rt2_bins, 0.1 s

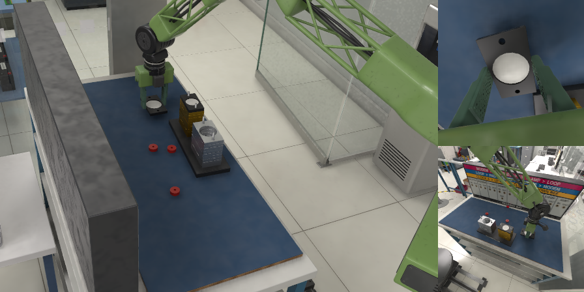R 1054 -81 44, 1 0 -100, -51 -86 0, 57. Base. Camera 181 993 973, 39 -68 -62, -83 -56 9

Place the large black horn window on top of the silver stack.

0 126 129 146 128 128 128 139 128 128 128
